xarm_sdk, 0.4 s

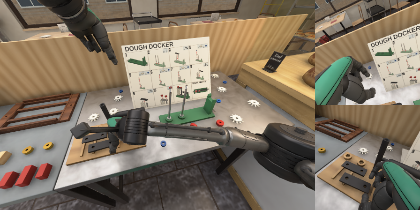R 390 223 44, -21 39 -90, 87 49 1, 24, tips 16 20 106, 16 74 108, 6 44 74, -10 40 66, -21 39 60. L 547 203 282, 13 -23 -97, -87 -49 0, 17, tips 15 -25 124, 15 -70 126, 6 -43 74, -10 -40 66, -21 -39 59. Base. Head 8 28. Camera 211 13 412, 71 12 -69, 13 -99 -4
right.set_servo_cartesian([390.3, 223.4, 43.6, 179.5, -26.4, 119.3])
right.set_gripper_position(217)
right.move_thumb(16.0, 19.5, 106.5)
right.move_index(16.3, 74.2, 107.9)
right.move_middle(6.0, 43.7, 74.2)
right.move_ring(-9.9, 40.0, 65.9)
right.move_little(-21.3, 38.6, 59.9)
left.set_servo_cartesian([547.4, 203.4, 282.0, -179.9, -15.1, -60.5])
left.set_gripper_position(149)
left.move_thumb(14.9, -24.6, 124.5)
left.move_index(15.5, -69.7, 126.0)
left.move_middle(6.4, -43.3, 73.7)
left.move_ring(-9.9, -40.0, 65.8)
left.move_little(-21.4, -38.7, 59.3)
base.move(0.0, 0.0, 0.0)
head.move(8.0, 27.7)

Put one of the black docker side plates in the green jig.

right.set_servo_cartesian([396.5, 232.0, 22.7, 179.5, -26.4, 118.8])
right.move_thumb(16.0, 19.4, 106.5)
right.move_index(16.2, 74.2, 107.8)
right.move_middle(6.0, 43.7, 74.3)
right.move_ring(-9.9, 39.9, 65.8)
right.move_little(-21.1, 38.6, 60.0)
left.set_servo_cartesian([547.5, 203.3, 281.9, -179.9, -15.1, -60.5])
left.move_thumb(14.9, -23.9, 124.4)
left.move_index(15.4, -69.5, 126.0)
left.move_middle(6.4, -43.4, 73.9)
left.move_ring(-9.9, -40.0, 65.2)
left.move_little(-21.2, -38.6, 59.2)
